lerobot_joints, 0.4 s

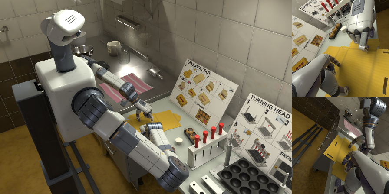R joints 37 44 -80 115 51 -37 -10, 356 -24 0, 3 14 -99, 22 97 14, 28, tips 16 17 107, 16 77 108, 6 44 75, -10 40 66, -22 39 59. L joints 53 50 -89 114 39 -40 27, 436 101 15, 0 0 -100, -63 78 0, 44, tips 15 -8 124, 15 -90 126, 6 -44 73, -10 -41 64, -21 -40 58. Torso joints 795. Base. Camera -112 -909 953, 41 73 -55, 85 -52 -6
{"right_j1.pos": 37.0, "right_j2.pos": 44.1, "right_j3.pos": -79.7, "right_j4.pos": 115.3, "right_j5.pos": 51.2, "right_j6.pos": -36.5, "right_j7.pos": -9.7, "right_grip.pos": 29, "right_thumb_x.pos": 15.8, "right_thumb_y.pos": 17.2, "right_thumb_z.pos": 106.7, "right_index_x.pos": 16.1, "right_index_y.pos": 76.9, "right_index_z.pos": 107.6, "right_middle_x.pos": 6.3, "right_middle_y.pos": 43.7, "right_middle_z.pos": 74.8, "right_ring_x.pos": -9.8, "right_ring_y.pos": 40.1, "right_ring_z.pos": 65.8, "right_little_x.pos": -21.7, "right_little_y.pos": 38.5, "right_little_z.pos": 59.5, "left_j1.pos": 52.6, "left_j2.pos": 50.0, "left_j3.pos": -89.5, "left_j4.pos": 114.2, "left_j5.pos": 39.4, "left_j6.pos": -40.3, "left_j7.pos": 26.7, "left_grip.pos": 46, "left_thumb_x.pos": 14.7, "left_thumb_y.pos": -7.9, "left_thumb_z.pos": 124.2, "left_index_x.pos": 15.0, "left_index_y.pos": -89.8, "left_index_z.pos": 125.6, "left_middle_x.pos": 6.2, "left_middle_y.pos": -43.7, "left_middle_z.pos": 72.7, "left_ring_x.pos": -9.6, "left_ring_y.pos": -40.9, "left_ring_z.pos": 64.3, "left_little_x.pos": -21.3, "left_little_y.pos": -39.8, "left_little_z.pos": 58.0, "t1.pos": 794.9, "forward.pos": 0.0, "left.pos": 0.0, "turn_left.pos": 0.0}

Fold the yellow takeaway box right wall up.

{"right_j1.pos": 36.9, "right_j2.pos": 42.2, "right_j3.pos": -79.6, "right_j4.pos": 114.1, "right_j5.pos": 50.3, "right_j6.pos": -37.2, "right_j7.pos": -8.9, "right_grip.pos": 29, "right_thumb_x.pos": 15.8, "right_thumb_y.pos": 18.0, "right_thumb_z.pos": 105.9, "right_index_x.pos": 15.9, "right_index_y.pos": 76.5, "right_index_z.pos": 107.7, "right_middle_x.pos": 5.8, "right_middle_y.pos": 43.7, "right_middle_z.pos": 74.7, "right_ring_x.pos": -9.9, "right_ring_y.pos": 40.1, "right_ring_z.pos": 65.8, "right_little_x.pos": -21.5, "right_little_y.pos": 38.5, "right_little_z.pos": 59.5, "left_j1.pos": 52.0, "left_j2.pos": 50.2, "left_j3.pos": -89.6, "left_j4.pos": 113.6, "left_j5.pos": 39.0, "left_j6.pos": -39.5, "left_j7.pos": 26.6, "left_grip.pos": 51, "left_thumb_x.pos": 14.6, "left_thumb_y.pos": -3.2, "left_thumb_z.pos": 124.2, "left_index_x.pos": 14.9, "left_index_y.pos": -89.9, "left_index_z.pos": 125.6, "left_middle_x.pos": 6.2, "left_middle_y.pos": -43.7, "left_middle_z.pos": 72.1, "left_ring_x.pos": -9.6, "left_ring_y.pos": -40.8, "left_ring_z.pos": 64.4, "left_little_x.pos": -21.1, "left_little_y.pos": -39.8, "left_little_z.pos": 58.0, "t1.pos": 794.4, "forward.pos": 0.0, "left.pos": -0.1, "turn_left.pos": 0.0}
